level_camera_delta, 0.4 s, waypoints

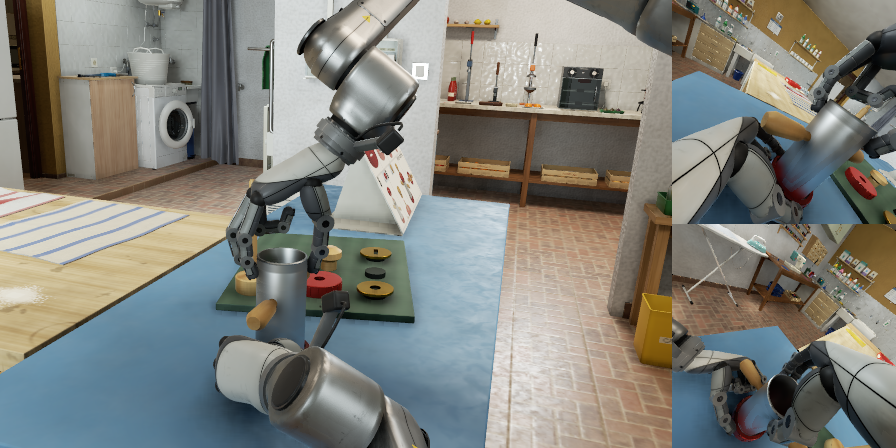R -53 245 675, 0 100 0, -99 0 -17, 57, tips 13 15 134, 26 88 136, 7 88 136, -11 44 71. L -60 355 660, 21 39 90, 98 -4 -22, 45, tips 12 -8 134, 17 -91 135, 7 -48 67, -11 -47 60. Base. Camera 381, 1 27 96, 100 -4 0

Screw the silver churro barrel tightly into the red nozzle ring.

R501503500500500500481t502529494i499485498m499485496r500500497 L500500500500500500485t502476498i501522498m500500500r500501500 B500500500
